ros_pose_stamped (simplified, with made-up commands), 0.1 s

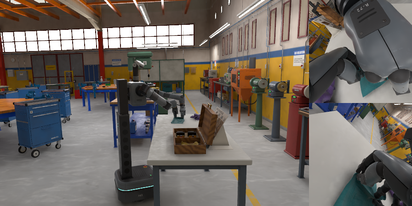R 568 172 827, 12 -4 -99, 46 89 2, 0, tips 16 42 121, 24 57 125, 6 53 123, -14 43 56. L 634 109 828, 0 -1 -100, 26 97 -1, 0, tips 17 -42 121, 25 -58 124, 6 -57 123, -14 -42 56. Base. Camera -480 -2454 1429, 28 95 -15, 96 -29 -3
right_pose: {position: {x: 0.5680, y: 0.1718, z: 0.8270}, orientation: {x: 0.236, y: 0.970, z: -0.004, w: 0.063}}
right_gripper: {position: 0.0000}
right_thumb: {thumb_x: 0.0162, thumb_y: 0.0420, thumb_z: 0.1215}
right_index: {index_x: 0.0244, index_y: 0.0573, index_z: 0.1247}
right_middle: {middle_x: 0.0056, middle_y: 0.0534, middle_z: 0.1231}
right_ring: {ring_x: -0.0135, ring_y: 0.0426, ring_z: 0.0564}
left_pose: {position: {x: 0.6344, y: 0.1089, z: 0.8279}, orientation: {x: 0.130, y: 0.991, z: -0.007, w: 0.001}}
left_gripper: {position: 0.0000}
left_thumb: {thumb_x: 0.0174, thumb_y: -0.0420, thumb_z: 0.1211}
left_index: {index_x: 0.0245, index_y: -0.0583, index_z: 0.1240}
left_middle: {middle_x: 0.0056, middle_y: -0.0566, middle_z: 0.1232}
left_ring: {ring_x: -0.0135, ring_y: -0.0424, ring_z: 0.0565}
base: {forward: 0.0000, left: 0.0000, turn_left: 0.000}

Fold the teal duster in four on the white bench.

right_pose: {position: {x: 0.5678, y: 0.1720, z: 0.8270}, orientation: {x: 0.236, y: 0.970, z: -0.004, w: 0.063}}
right_thumb: {thumb_x: 0.0198, thumb_y: 0.0618, thumb_z: 0.1126}
right_index: {index_x: 0.0235, index_y: 0.0446, index_z: 0.1192}
right_middle: {middle_x: 0.0056, middle_y: 0.0446, middle_z: 0.1183}
right_ring: {ring_x: -0.0134, ring_y: 0.0425, ring_z: 0.0565}
left_pose: {position: {x: 0.6354, y: 0.1095, z: 0.8287}, orientation: {x: 0.130, y: 0.991, z: -0.007, w: 0.001}}
left_gripper: {position: 0.0291}
left_thumb: {thumb_x: 0.0163, thumb_y: -0.0200, thumb_z: 0.1231}
left_index: {index_x: 0.0265, index_y: -0.0743, index_z: 0.1240}
left_middle: {middle_x: 0.0056, middle_y: -0.0746, middle_z: 0.1242}
left_ring: {ring_x: -0.0135, ring_y: -0.0404, ring_z: 0.0654}
base: {forward: 0.0001, left: 0.0000, turn_left: 0.000}
